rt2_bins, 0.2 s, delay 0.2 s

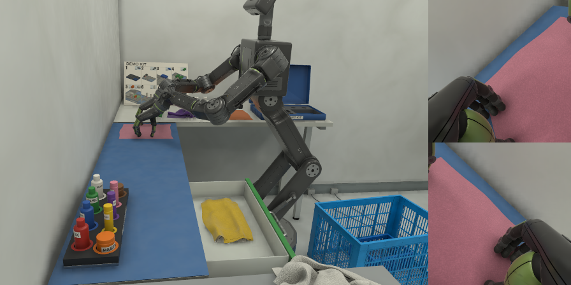R 570 -167 817, 5 1 -100, 99 13 5, 41, tips 14 16 125, 21 72 125, 4 72 125, -13 72 122, -28 74 109. L 573 28 817, 6 -1 -100, -99 11 -6, 42, tips 13 -15 125, 21 -72 126, 4 -72 126, -13 -72 122, -28 -74 109. Base. Camera 532 1642 1321, -17 -93 -32, -99 16 5

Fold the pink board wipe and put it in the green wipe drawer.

0 130 128 128 128 128 128 207 129 139 125 128 122 127 128 124 127 128 126 128 128 126 128 130 128 128 128 128 128 197 129 125 127 128 133 128 128 131 128 128 131 128 128 131 128 128 128 128
